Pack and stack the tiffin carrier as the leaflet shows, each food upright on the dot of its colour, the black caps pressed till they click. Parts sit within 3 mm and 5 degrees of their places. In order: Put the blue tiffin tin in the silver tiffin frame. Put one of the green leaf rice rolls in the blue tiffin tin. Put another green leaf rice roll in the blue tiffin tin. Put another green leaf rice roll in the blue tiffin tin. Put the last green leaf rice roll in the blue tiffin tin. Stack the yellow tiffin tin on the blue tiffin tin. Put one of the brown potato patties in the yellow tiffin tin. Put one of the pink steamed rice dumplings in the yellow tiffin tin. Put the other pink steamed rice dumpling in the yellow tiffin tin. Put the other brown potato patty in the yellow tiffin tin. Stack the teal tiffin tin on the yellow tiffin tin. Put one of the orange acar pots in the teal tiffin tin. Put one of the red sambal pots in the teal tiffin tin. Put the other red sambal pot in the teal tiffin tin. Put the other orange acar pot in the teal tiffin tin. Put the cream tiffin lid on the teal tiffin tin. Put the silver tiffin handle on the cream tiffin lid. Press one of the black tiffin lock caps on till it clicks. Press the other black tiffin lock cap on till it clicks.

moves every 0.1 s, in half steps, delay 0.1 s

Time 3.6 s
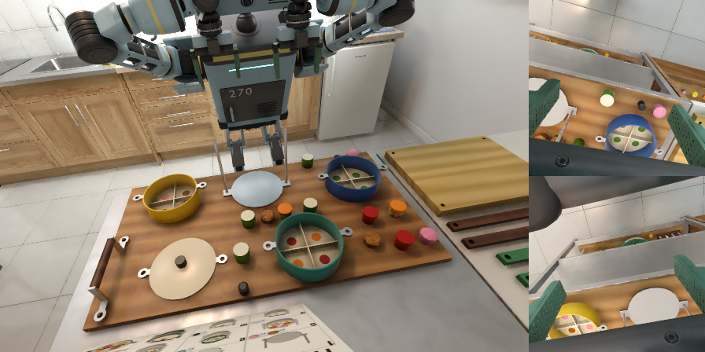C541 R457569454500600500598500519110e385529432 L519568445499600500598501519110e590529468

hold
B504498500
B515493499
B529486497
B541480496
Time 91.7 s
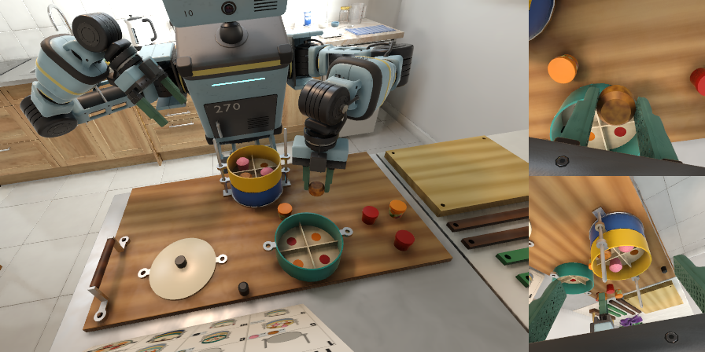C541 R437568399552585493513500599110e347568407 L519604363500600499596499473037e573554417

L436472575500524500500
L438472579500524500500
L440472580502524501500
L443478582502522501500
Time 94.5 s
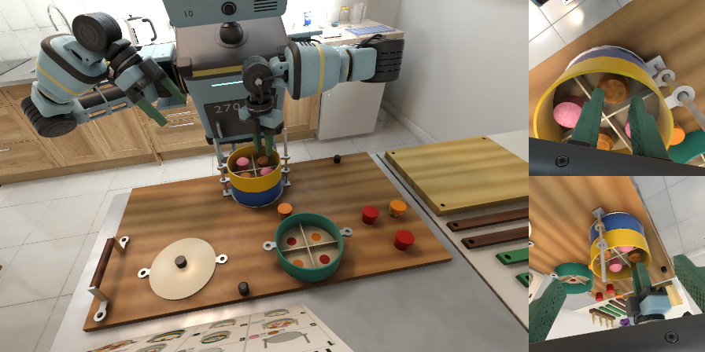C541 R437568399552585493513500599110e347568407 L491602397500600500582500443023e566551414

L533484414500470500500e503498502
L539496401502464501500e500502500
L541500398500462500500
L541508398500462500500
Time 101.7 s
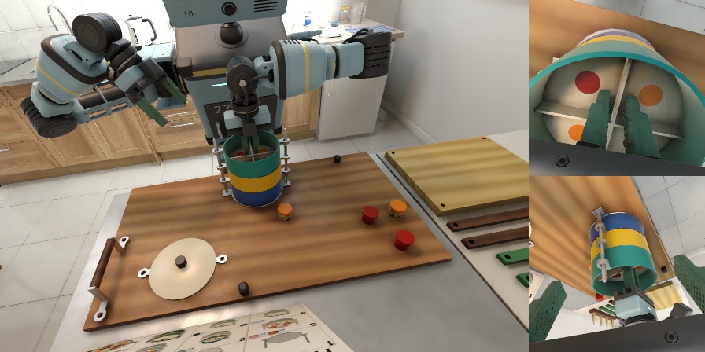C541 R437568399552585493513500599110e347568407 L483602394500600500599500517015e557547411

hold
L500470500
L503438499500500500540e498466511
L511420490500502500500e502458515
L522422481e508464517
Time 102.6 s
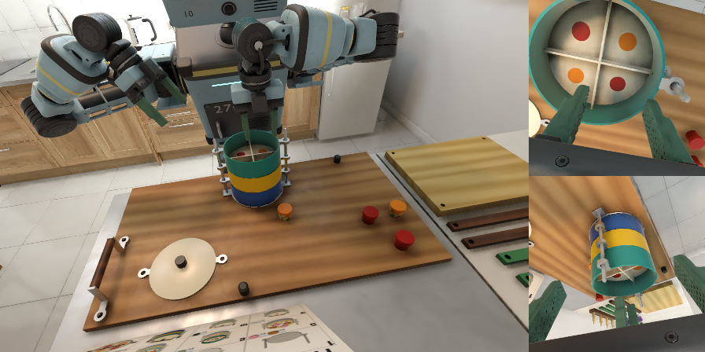C541 R437568399552585493513500599110e347568407 L494583382500600500599501515055e563540416

L573530433500502500500
L577534438500502500500
L584536446e537524512
L588536454498502499500e538520515
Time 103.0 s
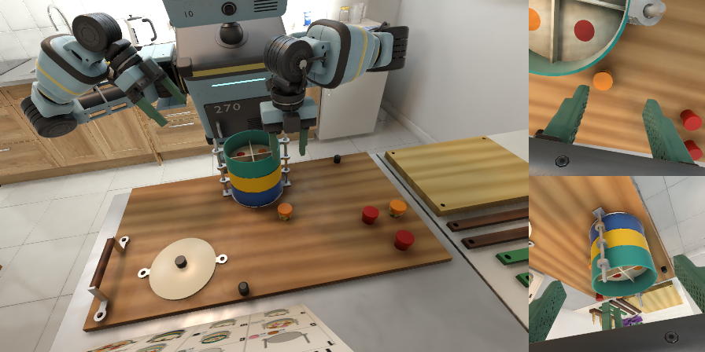C541 R437568399552585493513500599110e347568407 L509589370499600500599501513055e568546416

L590534462e542520520
L593534469500502500500
L596532476500502500500
L598532484500502500500
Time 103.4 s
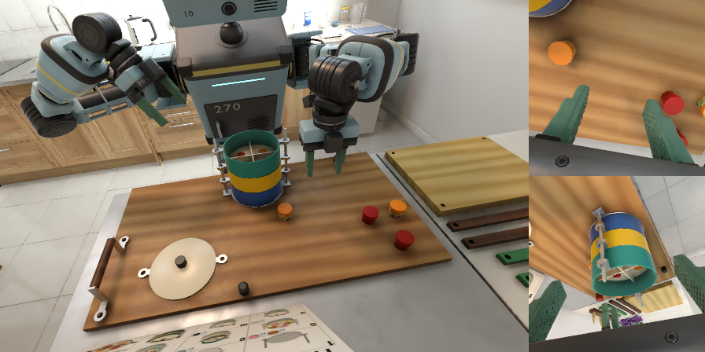C541 R437568399552585493513500599110e347568407 L529597362499600500599501512055e577550420

L599532489500502500500
L600530492e544518535
L600530495498502499500e540514535
L599532497e536516532
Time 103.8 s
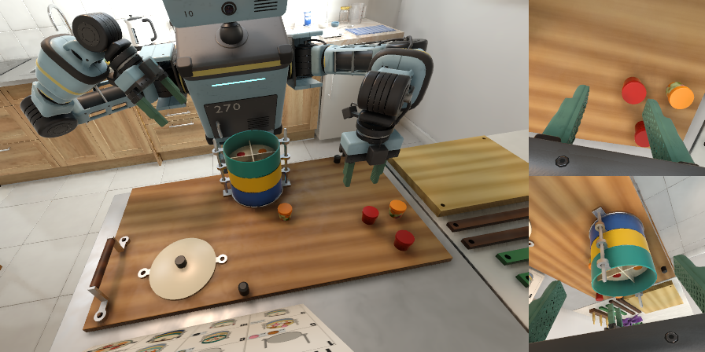C541 R437568399552585493513500599110e347568407 L554605360499600500599501510055e589556429

L596538497500502500500e529520525
L589542497500502500500e526522526
L569544496e516520515
L546544498
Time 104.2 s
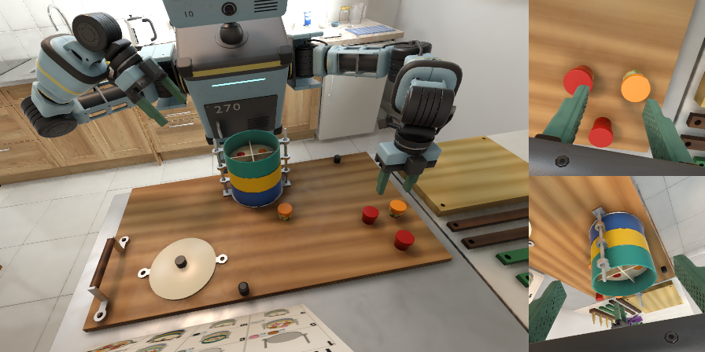C541 R437568399552585493513500599110e347568407 L572612360499600500600501509055e594560433

L522526500
L507510500
hold
hold
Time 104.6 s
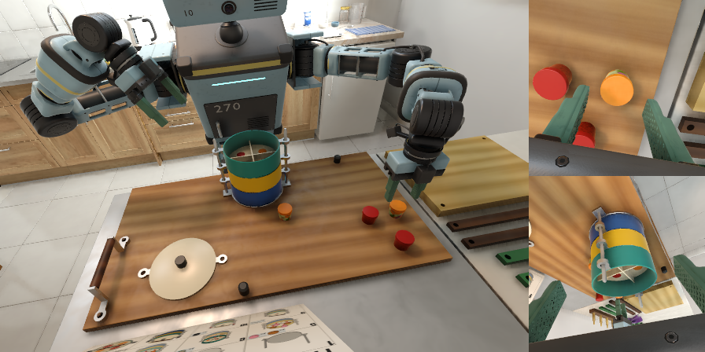C541 R437568399552585493513500599110e347568408 L576617360500600500600500509055e595563434

L499522502
L501542503
L502550501
L500542500
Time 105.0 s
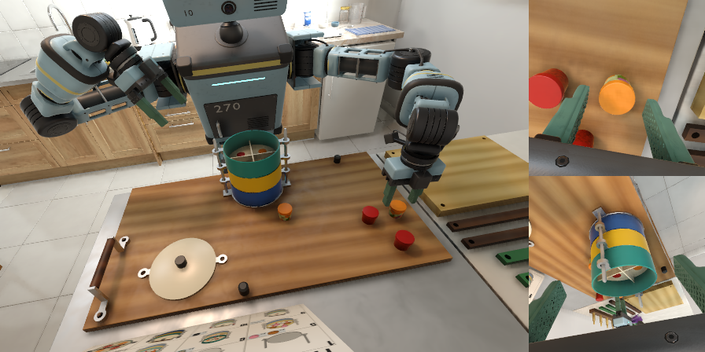C541 R437568399552585493513500599110e347568408 L576624360500600500600500509055e595566434

L500524500
hold
L500500500
L500500500500500500479
hold
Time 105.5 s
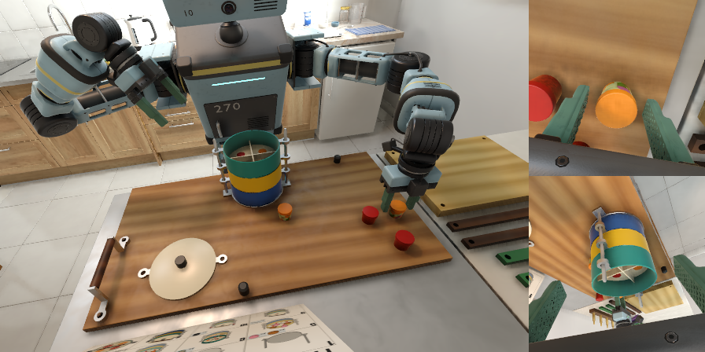C541 R437568399552585493513500599110e347568408 L576627360500600500600500509055e595567434

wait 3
L500500500500500500497
hold
hold
L492468502500502500500
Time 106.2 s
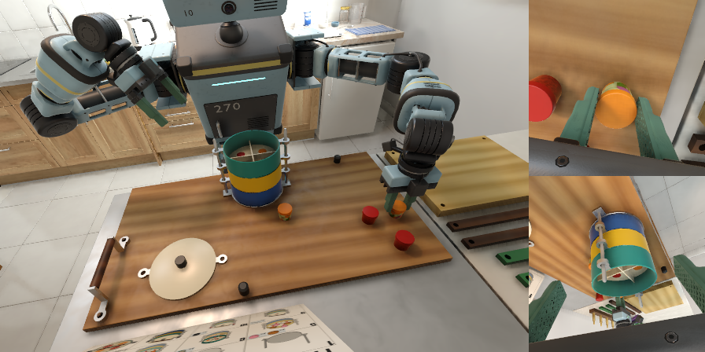C541 R437568399552585493513500599110e347568408 L576627360500600500600500509037e595567434

L478436500500504500500e497468501
L454422502498510499500
L427428503500516500500
L411436503500518500500
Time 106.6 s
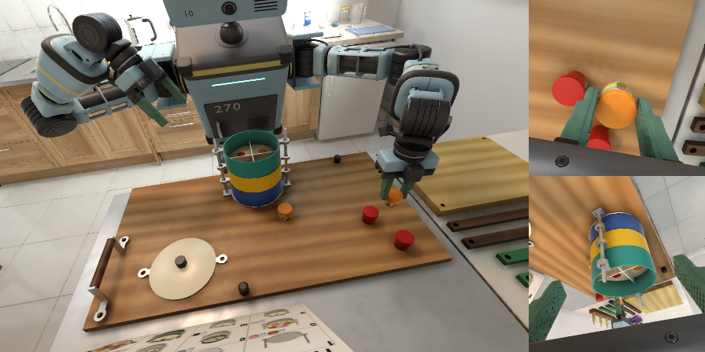C541 R437568399552585493513500599110e347568407 L566613361500600499600500502037e593561433

L404446503500520500500
L400454505501522498500e464470468
L397456506500522500500e458470466
L396460510502520501500e457474468
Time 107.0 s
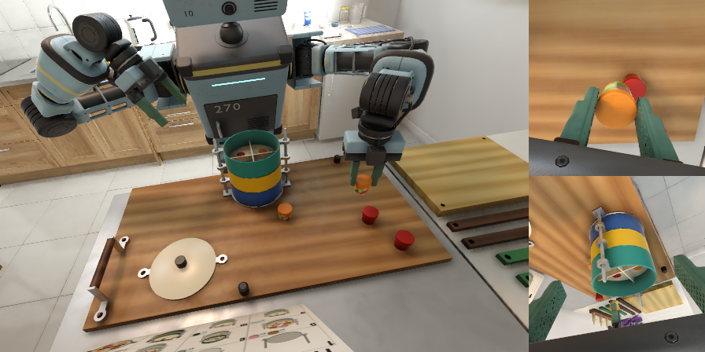C541 R437568399552585493513500599110e347568407 L545602361500600499599500486037e586555426

L399460514502520501500e454474468
L402456521500520500500
L402456531500520500500
L408454541500522500500
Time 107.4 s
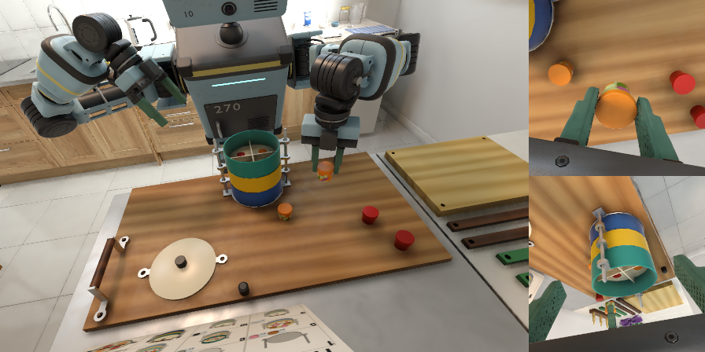C541 R437568399552585493513500599110e347568407 L526594365500600500596500473037e578551421

L414454550500522500500
L421452561500520500500e471468493
L429452571500520500500e475464498
L438456579502520501500e480468502
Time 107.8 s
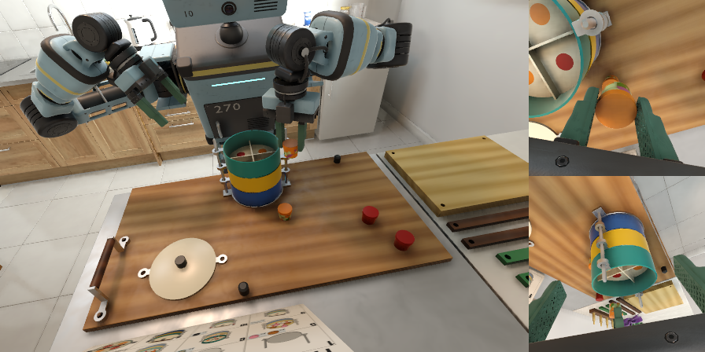C541 R437568399552585493513500599110e347568407 L507583376500600499591499458037e570544418

L443462582502520501500e478472500
L446478582500518500500e481478500
L451498573500516500500e481484497
L466526550502510501500
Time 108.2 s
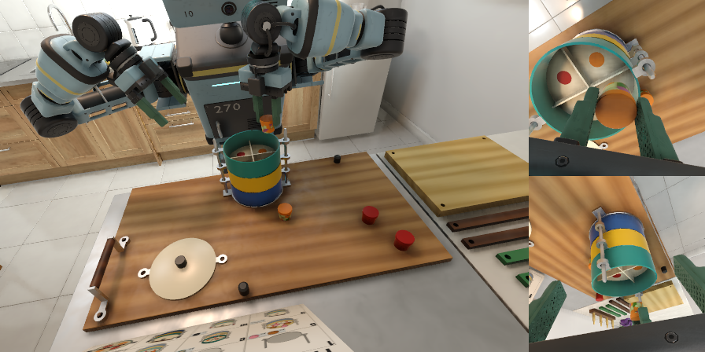C541 R437568399552585493513500599110e347568407 L493577396500600499583499444037e565537418

L481544526502506501500
L492534509
L499512502
hold
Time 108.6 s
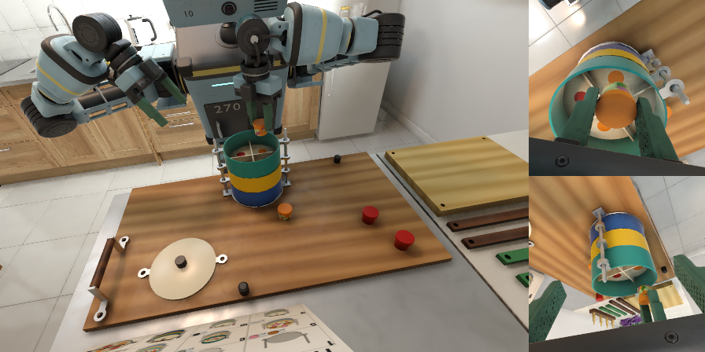C541 R437568399552585493513500599110e347568407 L490583399500600500581500442037e564540416

hold
L498518496
L496536495
L498548496
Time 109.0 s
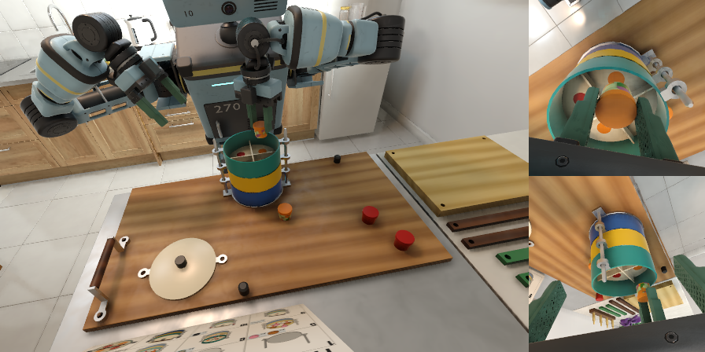C541 R437568399552585493513500599110e347568407 L490587399500600500582500442037e564542416

L498550499
L500544500
L500534500
L500520500
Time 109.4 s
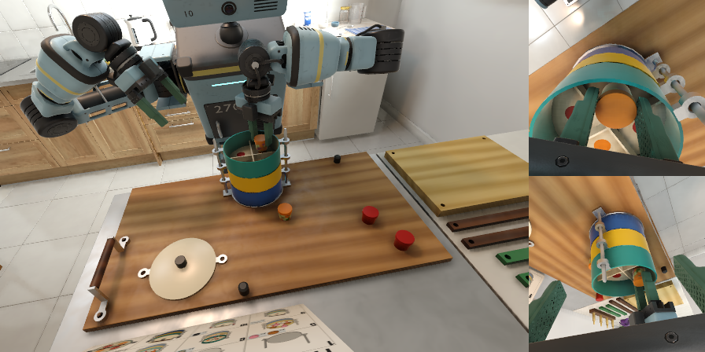C541 R437568399552585493513500599110e347568407 L490597399500600500581500442037e565547414

L501510498500500500505e503498502
L500504500
hold
hold
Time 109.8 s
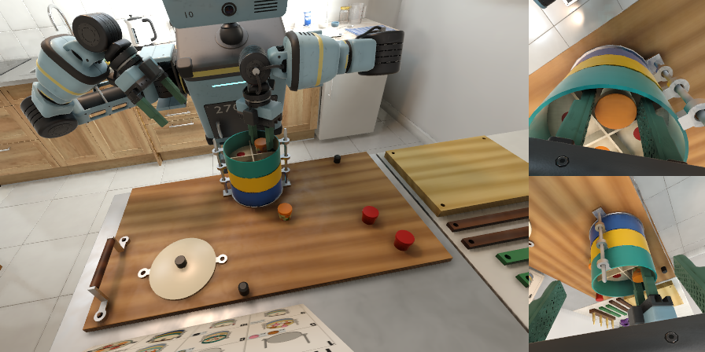C541 R437568399552585493513500599110e347568407 L490598399500600500581500442042e565547414

hold
L500468500
L500434500500500500514
L502414501
L503414499
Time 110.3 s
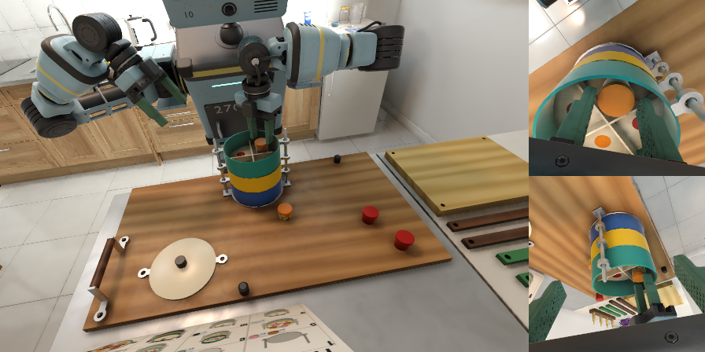C541 R437568399552585493513500599110e347568407 L490589398500600500581500442052e564542416

L515436488500498500500
L532466475500496500500
L557496455497488501500e535506515
L574518440496480502500e551516520
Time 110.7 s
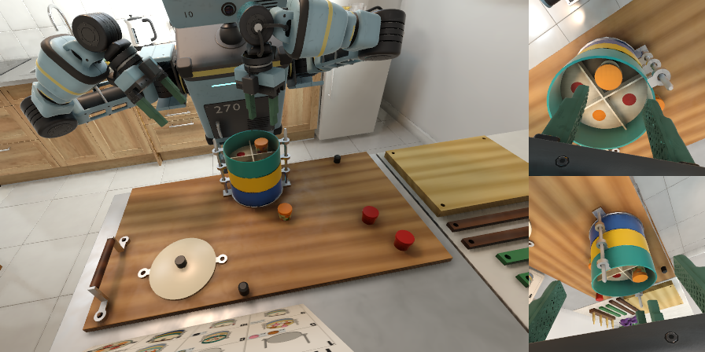C541 R437568399552585493513500599110e347568407 L495577395500600499583500444056e568539419

L581534435496474502500
L582540434496472502500
L582542434496472502500
L581544435494472501500
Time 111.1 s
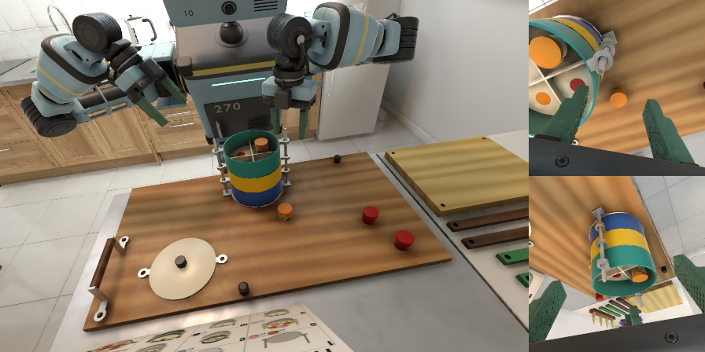C541 R437568399552585493513500599110e347568408 L510583382498600497591500459056e576544422

L579544434494470501500
L579544434494470501500e525522513
L581544435494472501500
L581544435493472500500
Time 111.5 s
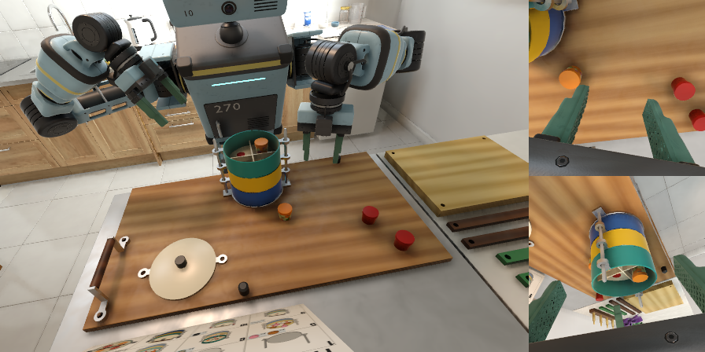C541 R437568399552585493513500599110e347568407 L530594367498600493598500482056e584552426

L579544434493472500500
L581544433494472501500
L582544434494470501500
L581544435494470498500e494518491
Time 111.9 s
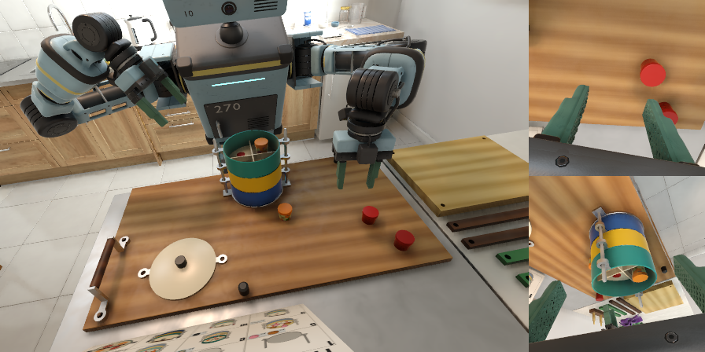C541 R437568399552585493513500599110e347568407 L549604352500599489600501504056e586558425

L578544436494472498500e487516487
L576542437494476498500e480520480
L565538446496482500500
L550530458498490499500
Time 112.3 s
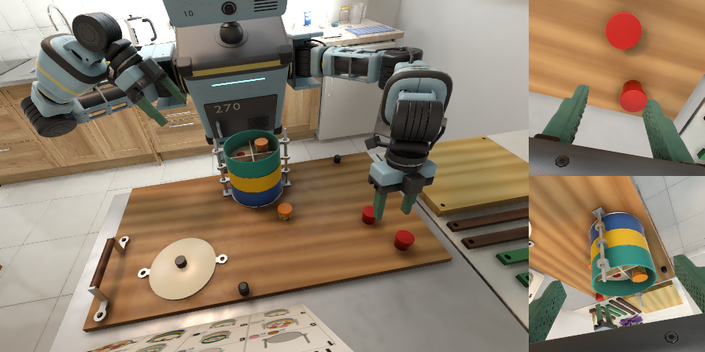C541 R437568399552585493513500599110e347568407 L566614339503599485597500523056e582562421

L526514474498496499500
hold
hold
L499500502
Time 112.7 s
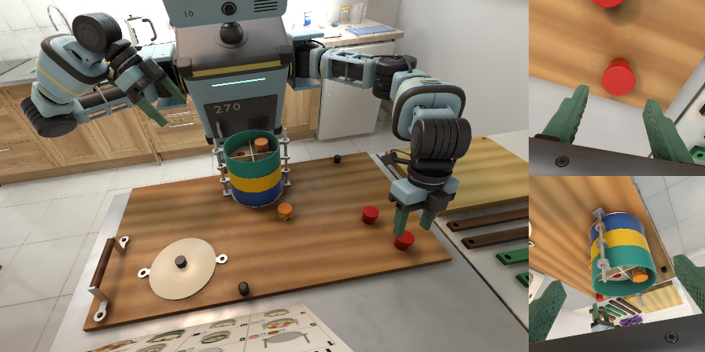C541 R437568399552585493513500599110e347568407 L571616335504599485597500526056e579564419

L500504500
L501524498
L501544498
L501550498
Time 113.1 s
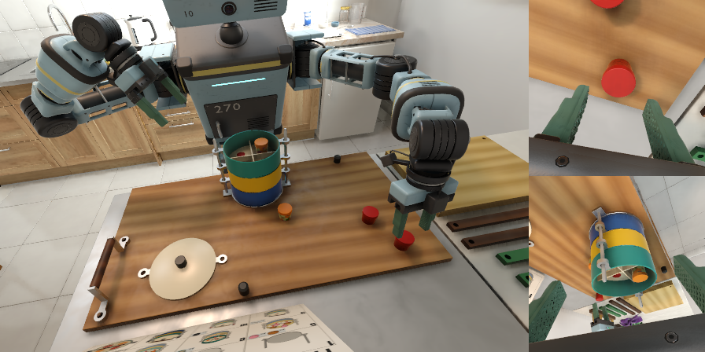C541 R437568399552585493513500599110e347568407 L571620335504599485597500526056e579566419

L500544500
L498526499
hold
hold
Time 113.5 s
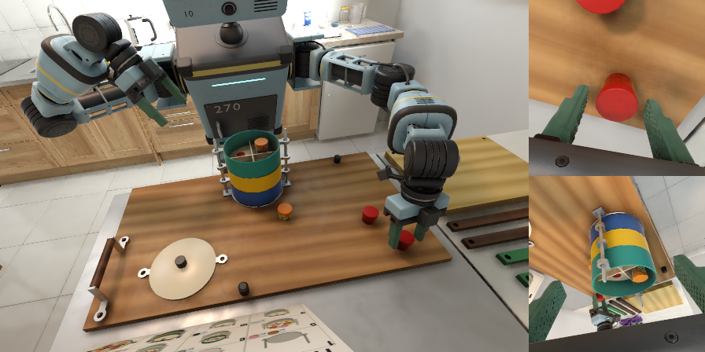C541 R437568399552585493513500599110e347568407 L571628335504599485597500526056e579569419

L500500500500500500478
hold
hold
hold
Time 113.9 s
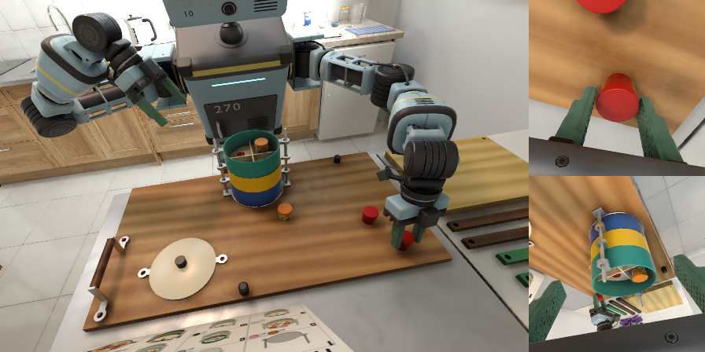C541 R437568399552585493513500599110e347568407 L571627335504599485597500526038e579569419

hold
hold
L492470505
L483440513500496500500e509462508
L463424524500488500500
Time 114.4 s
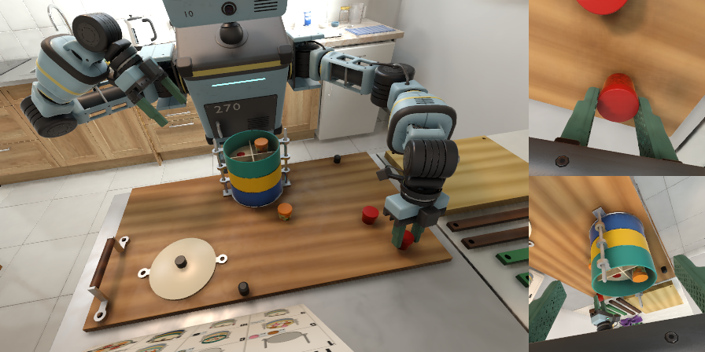C541 R437568399552585493513500599110e347568407 L570623335504599485596500526036e580566420

L444428536500482500500
L431434546500480500500
L424440549500478500500
L420448551500478500500
